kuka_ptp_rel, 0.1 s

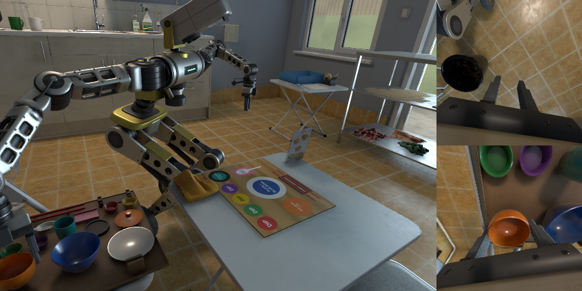R joints 89 115 -130 50 133 -52 -57, 43 -767 493, 22 -9 -97, 40 92 0, 76. L joints 47 105 -62 131 89 -73 29, 265 399 597, 0 0 -100, 0 100 0, 36. Torso joints 88. Base. Camera 605 -1009 1012, -31 86 -41, 93 35 4

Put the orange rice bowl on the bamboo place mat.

R: PTP_REL {A1 -0.95, A2 0.32, A3 1.29, A4 0.50, A5 -0.37, A6 -0.33, A7 0.36}
R: GRIP(66.2)
